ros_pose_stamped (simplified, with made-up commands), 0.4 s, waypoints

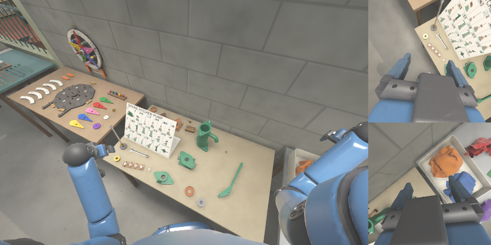R 354 -699 464, 25 -43 -87, -87 -50 0, 94. L 471 335 400, 48 15 -87, 30 -96 0, 94. Base. Camera 105 -10 1028, 63 -7 -78, -11 -99 0
right_pose: {position: {x: 0.3539, y: -0.6987, z: 0.4641}, orientation: {x: 0.835, y: -0.486, z: 0.223, w: 0.128}}
right_gripper: {position: 0.0940}
left_pose: {position: {x: 0.4714, y: 0.3348, z: 0.4001}, orientation: {x: -0.955, y: -0.144, z: -0.256, w: 0.038}}
left_gripper: {position: 0.0940}
base: {forward: 0.0000, left: 0.0000, turn_left: 0.000}

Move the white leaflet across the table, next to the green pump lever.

right_pose: {position: {x: 0.3542, y: -0.6977, z: 0.4647}, orientation: {x: 0.835, y: -0.486, z: 0.223, w: 0.129}}
left_pose: {position: {x: 0.4717, y: 0.3356, z: 0.3997}, orientation: {x: -0.955, y: -0.144, z: -0.256, w: 0.038}}
base: {forward: 0.0603, left: 0.0583, turn_left: -0.021}
